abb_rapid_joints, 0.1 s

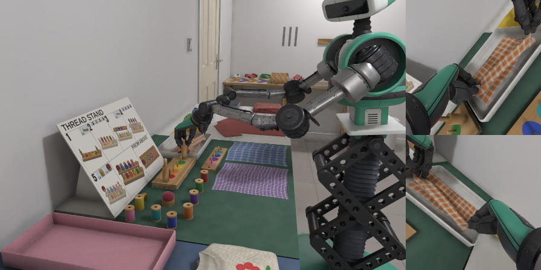R joints 49 27 -44 73 40 -50 20, 657 -138 52, 8 16 -98, 97 20 11, 0, tips 14 43 125, 21 50 125, 4 47 126, -13 47 122, -28 49 109. L joints 53 11 -37 60 32 -52 1, 683 74 51, 10 -4 -99, -91 40 -10, 0, tips 17 -45 124, 22 -54 126, 3 -47 126, -13 -47 122, -27 -49 109. Torso joints 255. Base. Camera 331 1307 496, 21 -93 -30, -97 -22 1
T_ROB_R: MoveAbsJ [49.4,27.0,-43.6,73.1,39.5,-50.2,20.0], vmax, fine, tool0;
T_ROB_R: g_MoveTo 0.0;
T_ROB_R: Set_thumb [13.7,43.0,125.2];
T_ROB_R: Set_index [20.7,49.5,125.3];
T_ROB_R: Set_middle [4.4,47.0,125.7];
T_ROB_R: Set_ring [-12.6,47.1,121.9];
T_ROB_R: Set_little [-27.6,48.9,109.2];
T_ROB_L: MoveAbsJ [52.9,11.0,-36.9,59.7,32.0,-52.1,0.8], vmax, fine, tool0;
T_ROB_L: g_MoveTo 0.0;
T_ROB_L: Set_thumb [16.5,-45.0,124.0];
T_ROB_L: Set_index [21.6,-54.2,126.2];
T_ROB_L: Set_middle [3.4,-47.2,125.6];
T_ROB_L: Set_ring [-13.0,-47.2,122.1];
T_ROB_L: Set_little [-27.2,-48.7,108.7];
Set_torso [254.5];
Set_base [0.0,0.0,0.0];

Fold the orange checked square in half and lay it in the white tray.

T_ROB_R: MoveAbsJ [49.0,27.9,-43.2,74.7,40.1,-50.3,19.9], vmax, fine, tool0;
T_ROB_R: g_MoveTo 0.1;
T_ROB_R: Set_thumb [16.8,64.2,117.0];
T_ROB_R: Set_index [19.5,37.0,120.2];
T_ROB_R: Set_middle [4.8,41.4,122.7];
T_ROB_R: Set_ring [-12.6,47.0,121.9];
T_ROB_R: Set_little [-28.0,49.4,109.2];
T_ROB_L: MoveAbsJ [54.9,11.4,-36.6,57.4,39.7,-53.0,-9.4], vmax, fine, tool0;
T_ROB_L: Set_thumb [16.6,-60.8,117.4];
T_ROB_L: Set_index [20.2,-42.7,121.8];
T_ROB_L: Set_middle [4.8,-41.4,122.4];
T_ROB_L: Set_ring [-13.0,-47.1,122.1];
T_ROB_L: Set_little [-27.1,-48.8,108.7];
Set_base [0.0,-0.3,0.0];
